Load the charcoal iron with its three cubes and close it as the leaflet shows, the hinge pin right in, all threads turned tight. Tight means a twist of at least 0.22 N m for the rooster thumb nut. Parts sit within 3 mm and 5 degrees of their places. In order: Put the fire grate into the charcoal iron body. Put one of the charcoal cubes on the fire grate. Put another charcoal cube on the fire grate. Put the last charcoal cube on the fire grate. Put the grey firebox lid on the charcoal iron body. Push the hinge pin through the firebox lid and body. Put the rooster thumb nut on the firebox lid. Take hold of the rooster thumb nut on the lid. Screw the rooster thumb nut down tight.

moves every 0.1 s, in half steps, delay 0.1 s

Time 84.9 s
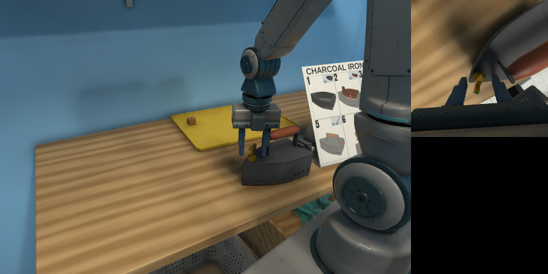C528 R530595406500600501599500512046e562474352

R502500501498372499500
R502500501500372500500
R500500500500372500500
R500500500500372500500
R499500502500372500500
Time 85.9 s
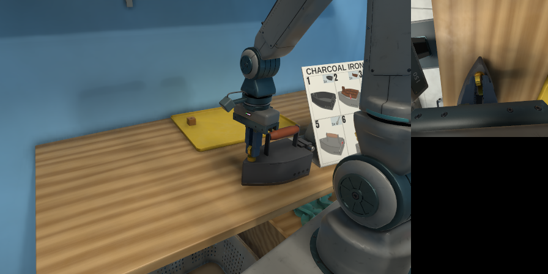C528 R530595407500600501435499576008e562474353

R500500500500616500500
R500500500500628500500
R500500500500630500500
R500500500500630500500
R500500500500628500500
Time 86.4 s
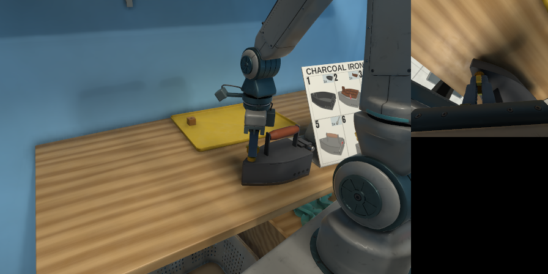C528 R530595406500600501529500596008e562474352

R500500500500628500500
R500500500501628498500
R500500500501628498500
R500500500500630500500
R500500500500630500500
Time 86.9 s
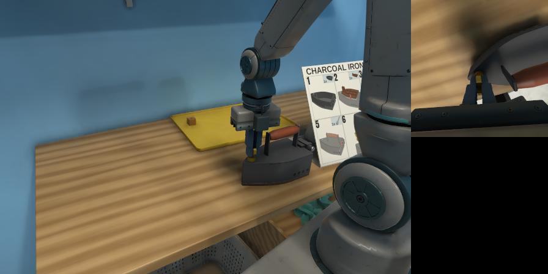C528 R530595406500600501599500516008e562474352

R502500501500628500500
R502500501500620500500
R502500501500580500500
hold
hold
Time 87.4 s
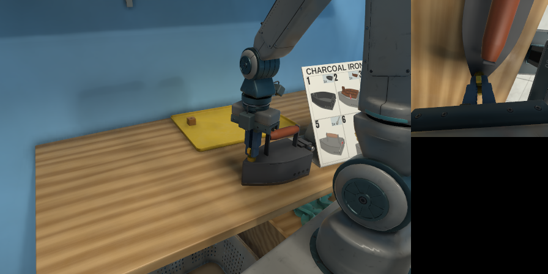C528 R530595406500600501573501431008e561474352

hold
R502500501500450500538
R502500501500400500500
R502500501500372500500
R503500499500370500500
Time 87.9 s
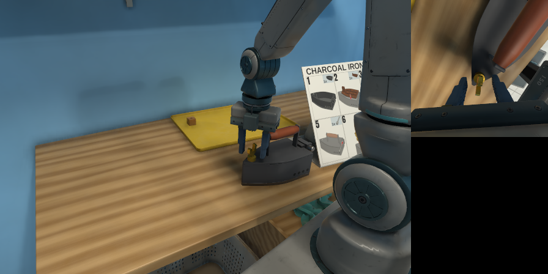C528 R530595406500600501595501468046e561474352

R503498499500372500500
R500498500500372500500
R499500502500372500500
R500502500500372500500
R502500501500372500500
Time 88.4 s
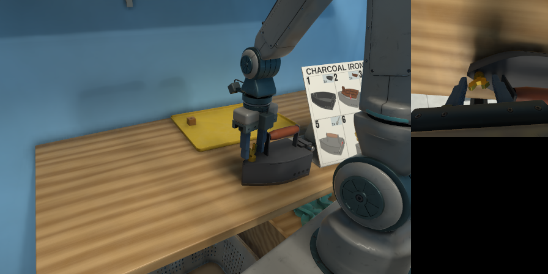C528 R530595406500600501570500571046e562474352

R502500501500370500500
R499500502500370500500
R499500502500372500494
R499500502500372500500
R500500500500388500460
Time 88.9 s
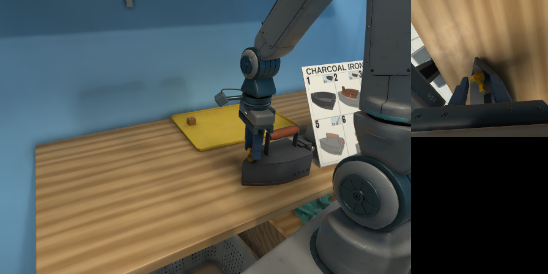C528 R530595407500600500466499594040e562474353

R500500500500468500500
R500500500500558500500
R500498500500610500500
R500498500501622498500
R500498500501622498500
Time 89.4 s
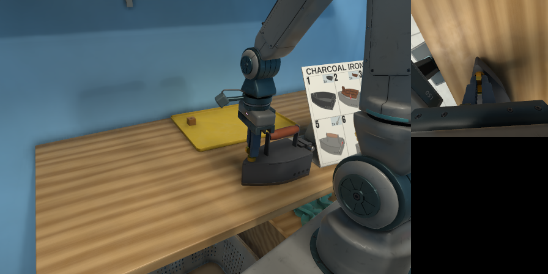C528 R530595406500600500481499598008e562474353

R500498500500622500500
R500500500500622500500
R500500500500622500500
R500498500500622500500
R500498500500622500500
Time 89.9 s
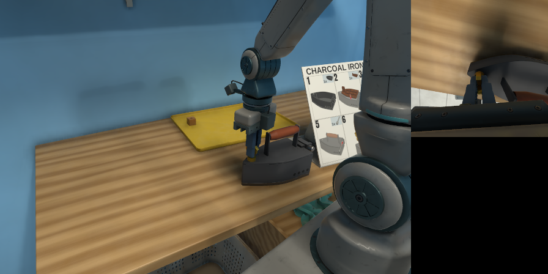C528 R530595406500600501577500564008e562474352

R500498500500622500500
R500498500500622500500
R502500501500622500500
R502500501500618500500
R502498501500604500500
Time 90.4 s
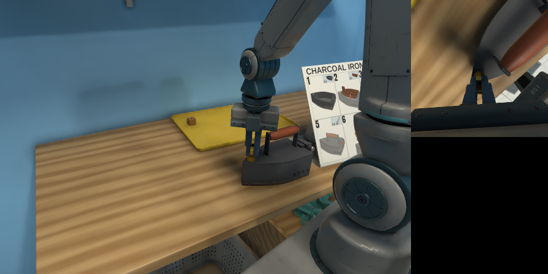C528 R530595406500600501593501464008e561474352

R502498501498586499500
R502498501498564499500
R502498501500548500500
R502498501500534500500
R502498501500524500500
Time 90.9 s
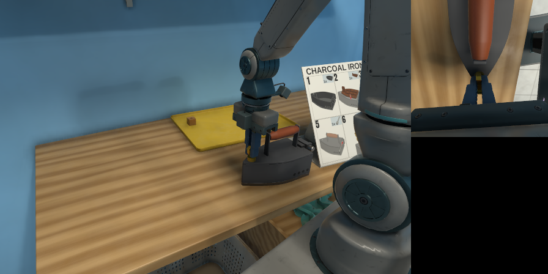C528 R530595406500600501555501417008e561474352

R502498501500514500500
hold
hold
R502498501500512500500
R502498501500528500500
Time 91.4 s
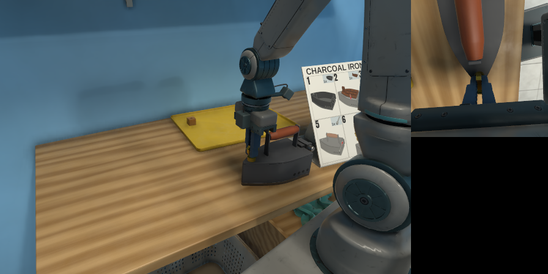C528 R530595406500600501547501412008e561474352

R502498501500536500500
R502498501500536500500
R502498501500536500500
R502498501500536500500
R502498501500538500500
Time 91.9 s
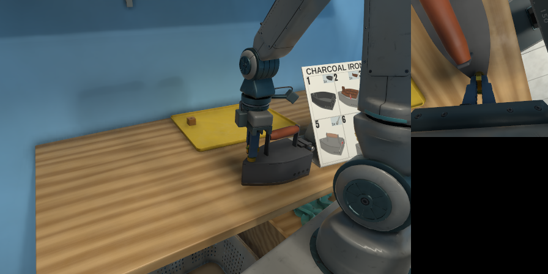C528 R530595406500600501518501402008e561474352

R502498501500538500500
R502498501500536500500
R502498501500534500500
R502498501500528500500
R503498499500520500500
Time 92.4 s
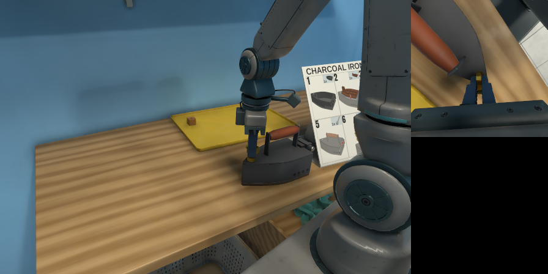C528 R530595406500600501487501401008e561474352

R500500500500494500500
hold
hold
hold
hold
R500500500500506500500
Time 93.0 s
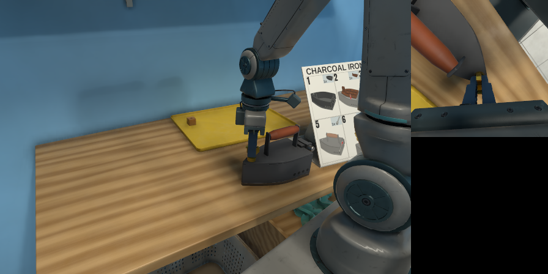C528 R530595406500600501487501401008e561474352

R500500500500514500500
R500500500500520500500
R500500500500520500500
hold
R500500500500506500500
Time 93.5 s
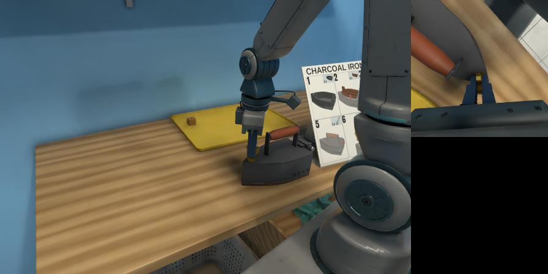C528 R530595406500600501476501403008e561474352

hold
hold
R500500500500502500533
hold
hold
hold
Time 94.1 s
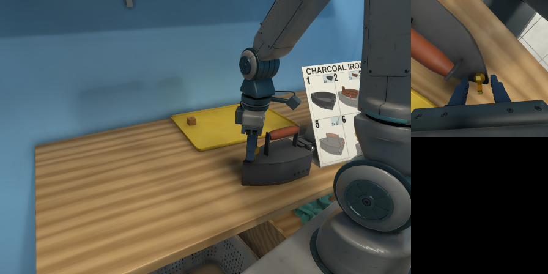C528 R530595406500600501475501403041e561474352

R500488500
R500466500
R501436498
R502408497
R511402481
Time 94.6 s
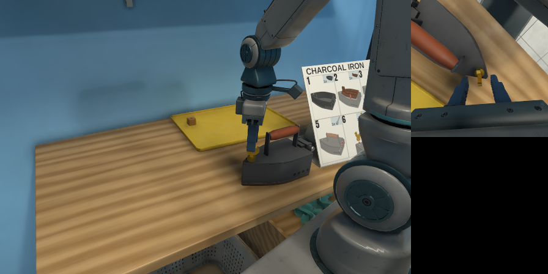C528 R530586406500600501475501403041e564473348

R528416454
R540442433
R542466430
R534482443
R524490461
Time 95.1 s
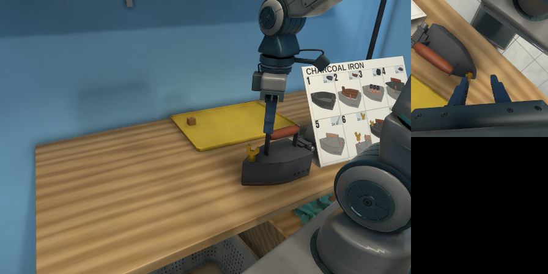C528 R538570393499600501475501403041e581473328

R514494476
hold
hold
hold
hold
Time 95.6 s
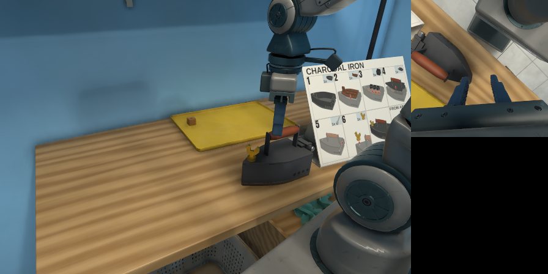C528 R540569389500600501475501403041e586475322

hold
hold
hold
hold
hold
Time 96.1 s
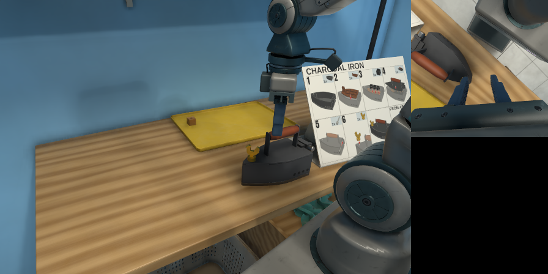C528 R540569389500600501475501403041e586475322

hold
hold
hold
hold
hold
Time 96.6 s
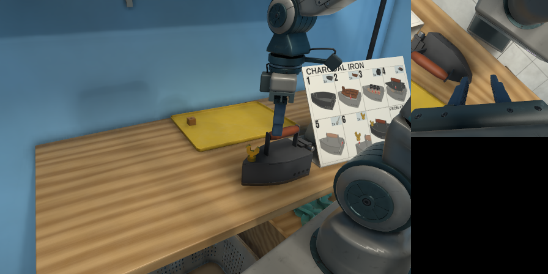C528 R540569389500600501475501403041e586475322

done
